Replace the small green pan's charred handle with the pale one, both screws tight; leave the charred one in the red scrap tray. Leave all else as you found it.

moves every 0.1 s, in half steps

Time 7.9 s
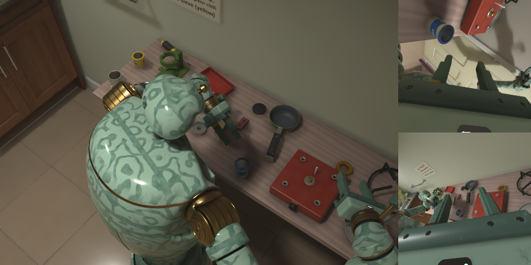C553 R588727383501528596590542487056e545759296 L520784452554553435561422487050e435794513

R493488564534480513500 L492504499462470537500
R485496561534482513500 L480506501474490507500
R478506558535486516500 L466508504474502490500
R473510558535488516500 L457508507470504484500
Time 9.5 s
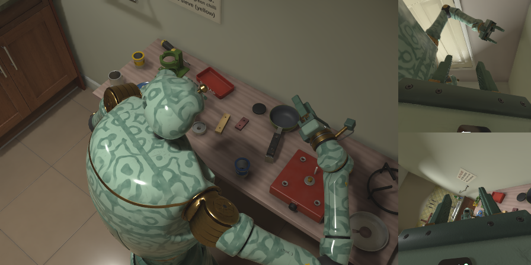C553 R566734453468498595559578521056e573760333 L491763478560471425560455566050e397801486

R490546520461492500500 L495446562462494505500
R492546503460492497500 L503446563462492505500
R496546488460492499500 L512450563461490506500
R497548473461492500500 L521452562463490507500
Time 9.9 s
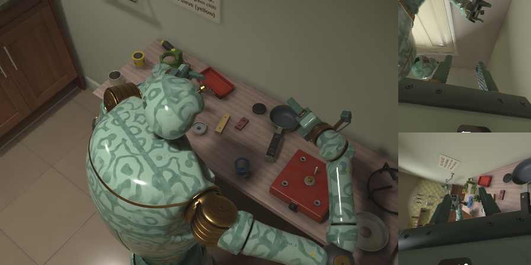C553 R564744455462524589559581503056e576752337 L491752492565455440558478579050e401804485

R500548455461492500500 L531456559462490509500
R502550441461492500500 L538462558464488510500
R504552424463492501500 L547472555463486512500
R503550413465492502500 L553480551465484514500
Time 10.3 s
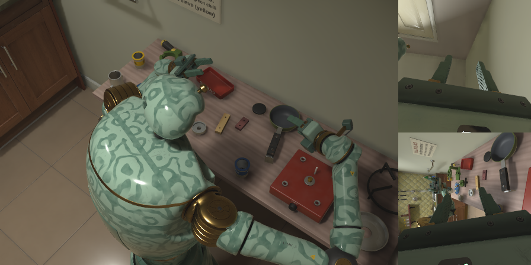C553 R565755443457547577559579484056e575747331 L499744504573446458552504585050e406805488

R502540423471492502500 L559488547466484515500
R500526444481494504500 L563496543468484516500e523500519
R499514470490498503500 L566506540468484517500e519496522
R500504489 L565514538467484519500e511490528
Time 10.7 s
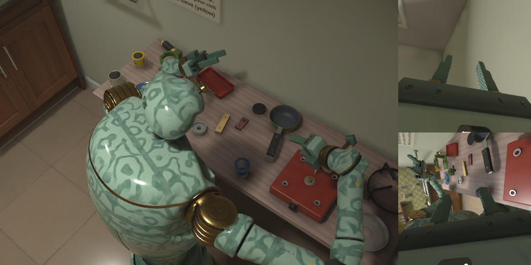C553 R565761431454557568558577475056e572745324 L512743514582447480541530586050e411805492

L564522535469484520500e506482534
L562530533471486521500
L561538532470486523500
L555544534471486525500
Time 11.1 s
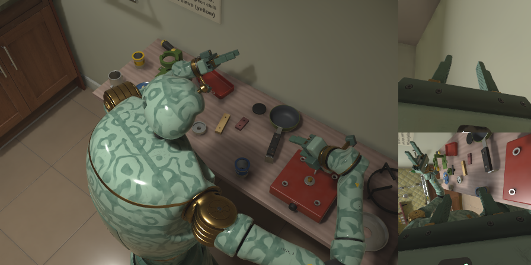C553 R565761430454557568558577475056e572745324 L525749522590457499527555579050e412800501

L548546536471486525500
L539548537473488526500
L531550536473490526500
L524548537474490529500
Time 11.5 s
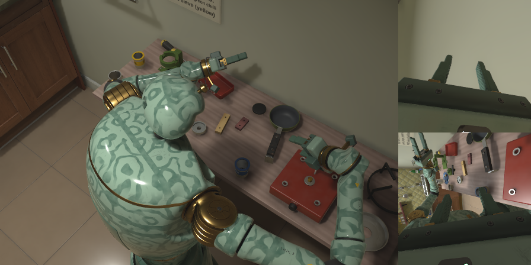C553 R565761430454557568558577475056e572745324 L534758529596474514510573567050e411786516

L516544536474490529500
L508542535473490530500
L498540533473492530500
L492538531474492529500
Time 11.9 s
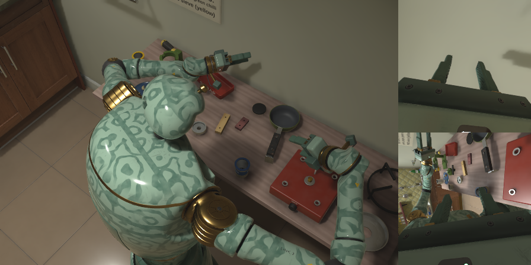C553 R565761430454557568558577475056e572745324 L537767537597498523489585551050e411769526

L486536531474490529500
L480534531474490529500
L474532529474490529500
L468530526474488529500
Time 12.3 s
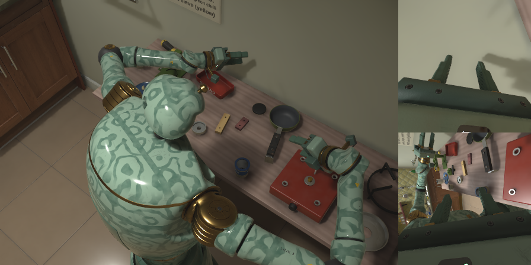C553 R565761430454557568558577475056e572745324 L533775543593522528469589533050e410758530

L463528524474488529500
L457526522472488528500
L452524524472486528500
L450520524475488525500
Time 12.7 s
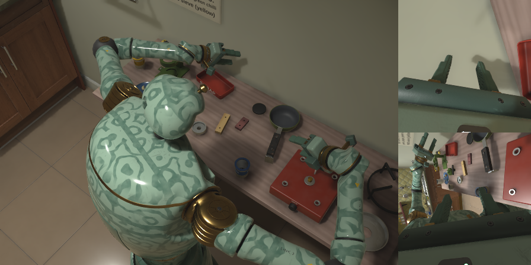C553 R565761430454557568558577475056e572745324 L525780548584546530449585512050e406750531

L467512513485492516500
L488504504
hold
hold
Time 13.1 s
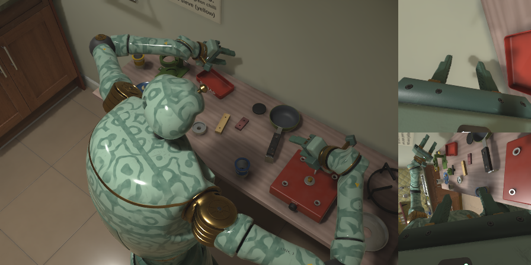C553 R565761430454557568558577475056e572745324 L520782550579554529443582505050e405747530

L473506513489494511500
L446512528479488522500
L429514539475484527500
L423512543473484526500
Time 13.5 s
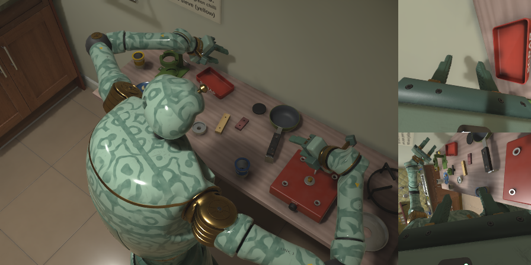C553 R565761430454557568558577475056e572745324 L511784555570566527433574491050e402744529

L419510548474484524500
L413508552474484524500
L407508556474484524500
L404506559472484521500
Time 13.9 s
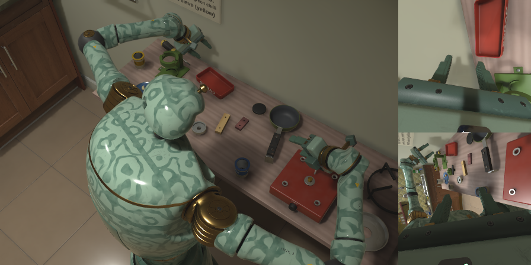C553 R565761430454557568558577475056e572745324 L493786566554582520424558470050e397739527

L403506563474484518500
L404506566476484517500
L406508566479484515500
L411510569480484514500
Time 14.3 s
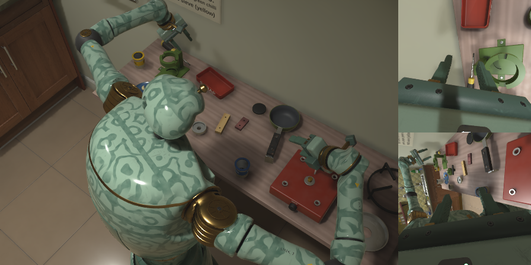C553 R565761430454557568558577475056e572745324 L473788580542590510422542453050e396738527

L418512573481484510500
L427512577483484506500
L445512565487486506500
L465510546492490505500
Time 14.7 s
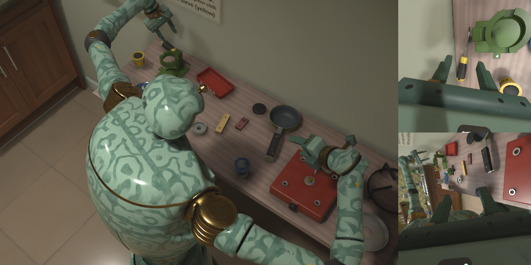C553 R565761431454557568558577475056e572745324 L458790595537593502426531440050e403743530

L484504524497494503500e527504513
hold
hold
L500500500
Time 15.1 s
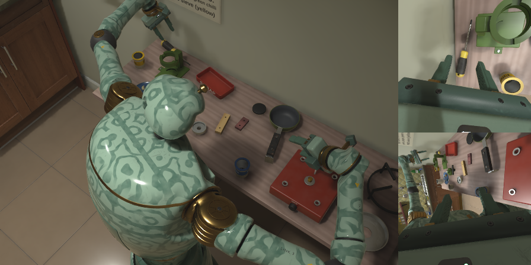C553 R565761430454557568558577475056e573745324 L456791598536593501427529438050e406743531

L502502501500500500496
L507512498
L516526498500498500494
L526544495
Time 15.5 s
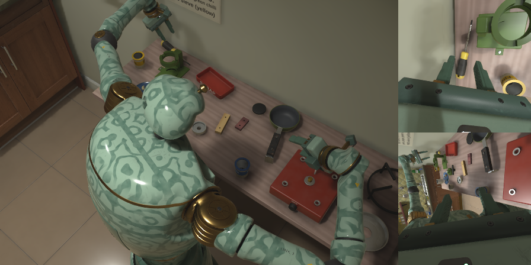C553 R565761430454557568558577475056e573745324 L458794598536593501428529437040e407744532

L535558492500498500500
L540564492500498500500
L537562493
L528548494502498501500
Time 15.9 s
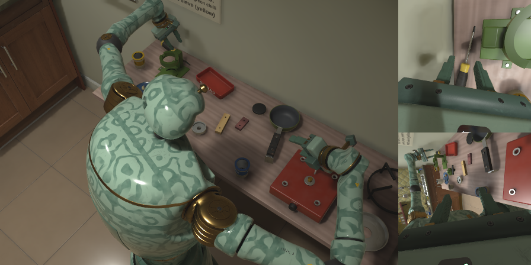C553 R565761430454557568558577475056e573745324 L466806597536593502429529436040e411749532

L519532495
L509514499
hold
hold
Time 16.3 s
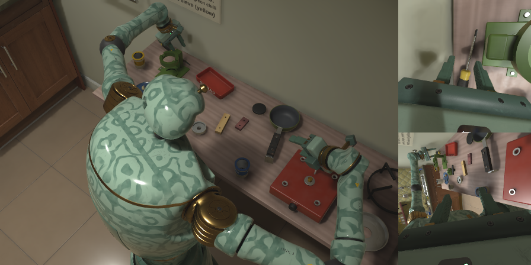C553 R565761430454557568558577475056e573745324 L468811596536593502429529436040e413751533

hold
hold
hold
L499498497
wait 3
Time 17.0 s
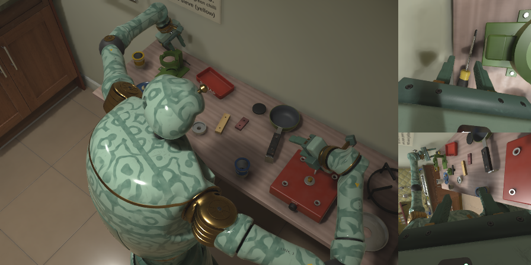C553 R565761430454557568558577475056e573745324 L468811596536593502429529436040e412751533

L498512499500500500478
L498528499
L500538500
L500536500
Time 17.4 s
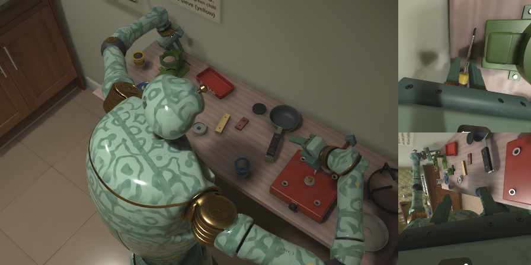C553 R565761430454557568558577475056e572745324 L468817596536593502429529436018e413753533

L498530499
L499522497
L498518499
L500516500
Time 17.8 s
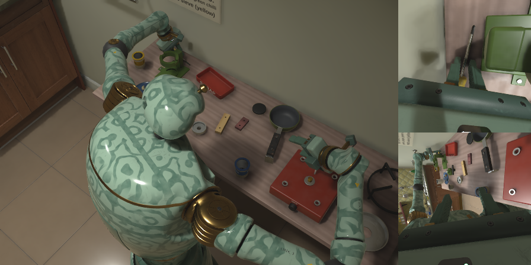C553 R565761430454557568558577475056e573745324 L468822596536593502429529436018e415755532

L500508500
hold
hold
L500506500500500500483
hold
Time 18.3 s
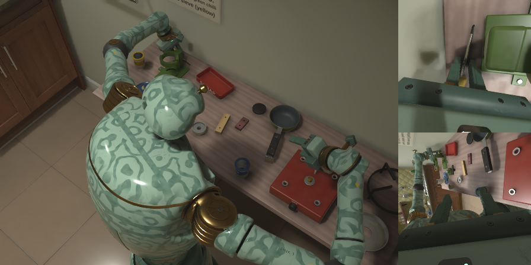C553 R565761430454557568558577475056e573745324 L468822596536593503429529436016e415755532

hold
hold
L500502500
L500500500
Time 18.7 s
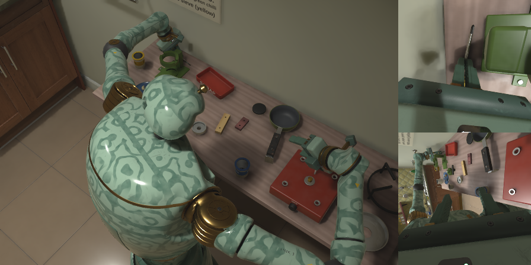C553 R565761430454557568558577475056e572745324 L468822596536593503429529436004e415755532

L500492500
L500482500
L499460497
L499432497
